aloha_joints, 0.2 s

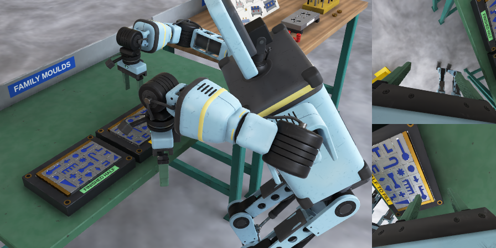R joints 124 55 -76 103 -86 105 8, 511 -308 126, 0 0 -100, 64 -77 0, 64. L joints 7 130 47 104 128 -94 40, 443 316 275, 0 0 -100, 0 -100 0, 110. Torso joints 328. Base. Camera 482 1173 997, -9 -81 -57, -99 11 0
[0.129, 2.269, 0.823, 1.808, 2.238, -1.647, 0.696, 1.00, 2.166, 0.965, -1.329, 1.793, -1.496, 1.826, 0.147, 0.58, 0.328, 0.000, 0.000, 0.000]

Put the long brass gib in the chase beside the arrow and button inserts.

[0.129, 2.269, 0.823, 1.808, 2.238, -1.647, 0.696, 1.00, 2.181, 1.062, -1.303, 1.788, -1.480, 1.872, 0.164, 0.73, 0.328, 0.000, 0.000, 0.001]
